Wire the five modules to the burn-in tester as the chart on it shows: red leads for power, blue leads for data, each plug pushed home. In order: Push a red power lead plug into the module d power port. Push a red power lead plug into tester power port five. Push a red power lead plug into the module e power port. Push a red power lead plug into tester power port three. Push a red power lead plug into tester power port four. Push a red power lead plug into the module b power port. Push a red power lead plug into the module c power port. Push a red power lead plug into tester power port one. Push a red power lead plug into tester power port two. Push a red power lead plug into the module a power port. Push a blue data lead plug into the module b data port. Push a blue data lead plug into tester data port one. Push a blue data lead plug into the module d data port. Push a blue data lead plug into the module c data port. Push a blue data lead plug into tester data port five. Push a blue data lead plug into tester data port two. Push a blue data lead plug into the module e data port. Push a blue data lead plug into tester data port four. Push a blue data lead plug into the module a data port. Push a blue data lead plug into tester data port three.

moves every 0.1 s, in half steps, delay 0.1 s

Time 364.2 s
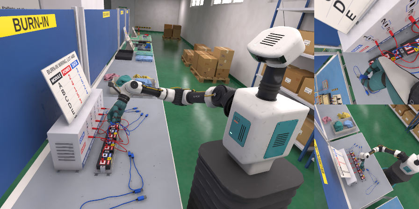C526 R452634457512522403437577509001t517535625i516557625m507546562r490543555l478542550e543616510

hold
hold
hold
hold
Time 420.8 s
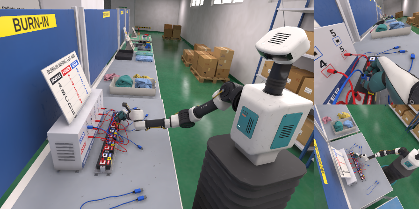C526 R436680537422563499495495600012t515528624i516566625m506544571r490540563l479539557e553645496

R528488499t500498500i499502500m500500502r500500502
R541484500m500500502
R557482499i500499500m500500502r500500501
R571478500
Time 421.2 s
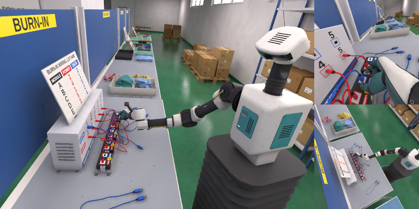C526 R440678538423563499495495600018t515524625i515570626m506544573r490540565l478539559e558645500

R584474500503498499500
R596470504504498497500
R582474517511492488500t500504499i500497499
R547482539523482471500t501508498i501493498m500500498r500500498l501500499
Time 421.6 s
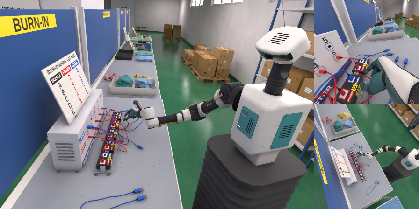C526 R458673539423564500494493600018t515524625i515570625m506544574r490540566l478539559e578636521

R515492556535474457500t500503500i500498500m500500501r500501500l501500500
R503498561540470451500t500505499i500495499m500500499r500500499l500500499
R503502557541470450500t501509498i501492498m500500497r500500497l500500497
R509504555541468450500t500496501i500502501m500500501r500500501l500500501
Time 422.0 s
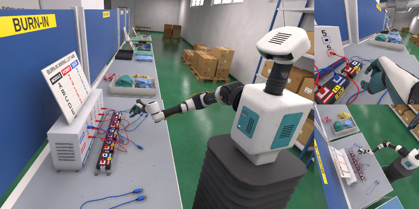C526 R463673548440580504476477594010t515529624i516566625m506543574r490540565l479539559e577627527

R515504552541468450500i499506502
R519502549542468448500m500500502r500500502l500500502
R522502546540468447500m500500501r500500501
R523502545540466447500
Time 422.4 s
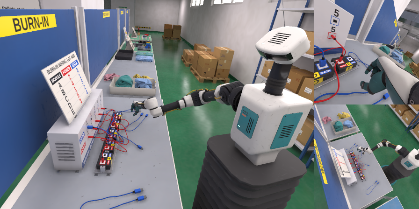C526 R466675559468593518447466578014t515526625i515568625m506543574r490540566l479539559e575623529

R526502544539466446500
R527502542536466447500
R526500539534466446500
R526498535533464447500
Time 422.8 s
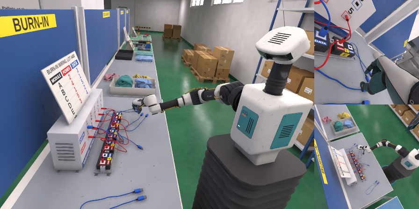C526 R472676570498591541418475551015t515526625i515568626m506543574r490540566l479539559e572621529

R527500530530468453500
R524500527525472459500
R517504519518480471500
R510504508510488482500
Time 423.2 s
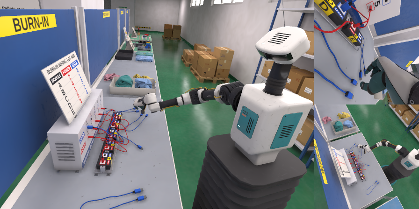C526 R477677578514579559405495530015t515526625i515568626m506543574r490540566l479539559e572621529

R506506501505494491500
hold
hold
hold
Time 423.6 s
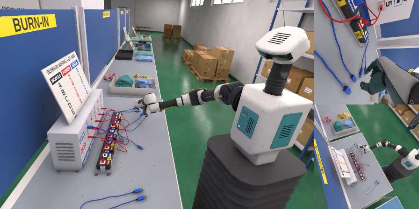C526 R478678579516577562403500526015t515526625i515568626m506543574r490540566l479539559e571622528

R504504502
R507516508
R508530514
R508540514
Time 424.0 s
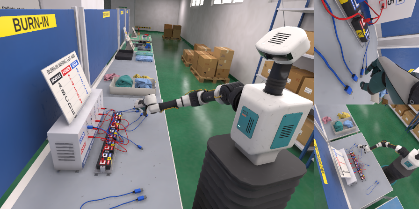C526 R479681580516577562403500526015t515526625i515568626m506543574r490540566l479539559e571625526

R509540509
R506534506
R504522502
R503514499
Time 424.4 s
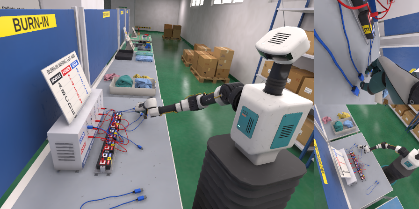C526 R480689582516577562403500526015t515526625i515568626m506543574r490540566l479539559e570631522

R502506496
R502504496t500507500i500495500
R501502498
Rt500507500i500494500
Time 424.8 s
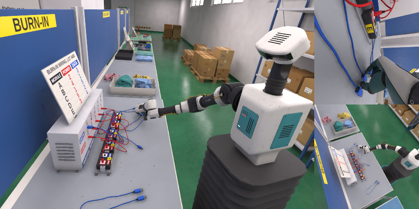C526 R480691582516577562403500526009t515530625i515565626m506543574r490540566l479539559e569632521

Rt500506500i500494500
Rt500506500i500494500
hold
Rt501512495i502487495m500500499r500500499l500500499
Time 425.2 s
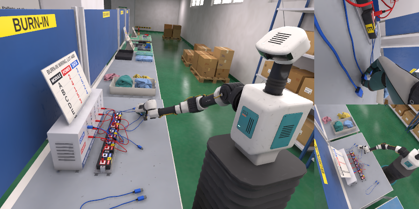C526 R480691582516577562403500526003t514534625i515561626m506543574r490540566l479539559e569632521

Rt503522491i504478491m500500497r500500497l501500497
Rt502516494i503485494
Rt502515495m500500497r500500497l501501497
Rm500500497r500500497
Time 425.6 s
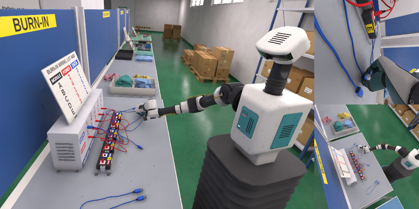C526 R480691582516577562403500526001t515535624i516560626m506543571r490540563l479539556e569632521

Rt503518493i503482493m500500497r500500497l500500498
R502494496t503523491i504478491m500500497r500500497l500500498
R502486496t503525489i504475488m500500497r500500497l500500498
R505480496t504527488i501472486m500500497l500501498
